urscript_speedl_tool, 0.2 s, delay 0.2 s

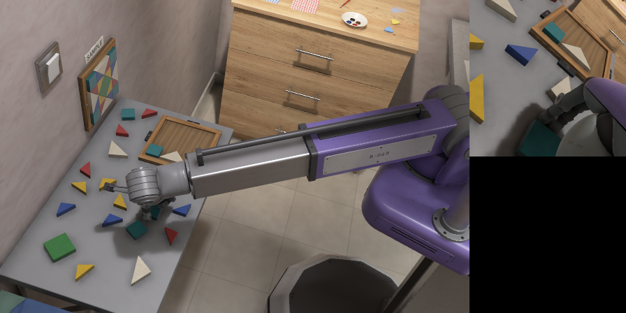R -86 1052 771, -2 100 -8, 25 8 96, 44, tips 15 18 122, 24 78 123, 7 76 123, -8 32 78, -18 32 70. Base. Camera 1071, 9 73 68, 99 -12 0

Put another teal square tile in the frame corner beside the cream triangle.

speedl(in_tool([0.000, 0.000, 0.000, 0.00, 0.00, 0.00]), a=5)
rq_move(194)
set_thumb([0.005, 0.024, -0.013])
set_index([-0.004, -0.013, -0.005])
set_middle([-0.005, -0.019, -0.009])
set_ring([0.000, -0.004, -0.015])
set_little([0.004, -0.005, -0.016])
set_base([0.000, 0.000, 0.00])
